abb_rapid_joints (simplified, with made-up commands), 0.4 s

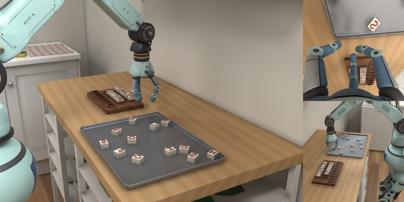R joints -16 38 87 -1 50 -129, 534 158 957, -1 1 -100, -82 57 1, 31, tips 0 -42 146, 13 7 146, -13 8 147. Torso joints 310. Base. Camera 1 -952 1377, 43 84 -33, 89 -46 -1
MoveAbsJ [-16.1,38.3,87.5,-1.1,49.8,-128.6], v10, fine, tool0;
g_MoveTo 31.4;
Set_thumb [0.0,-41.5,146.5];
Set_index [12.6,7.2,146.4];
Set_middle [-13.0,7.8,147.1];
Set_torso [310.1];
Set_base [0.0,0.0,0.0];

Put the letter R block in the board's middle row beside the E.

MoveAbsJ [-6.8,39.3,87.9,-0.9,48.0,-125.1], v300, fine, tool0;
g_MoveTo 31.5;
Set_thumb [0.0,-41.9,146.5];
Set_index [12.7,7.3,146.3];
Set_middle [-13.6,8.2,147.0];
Set_base [-0.2,-0.2,0.0];
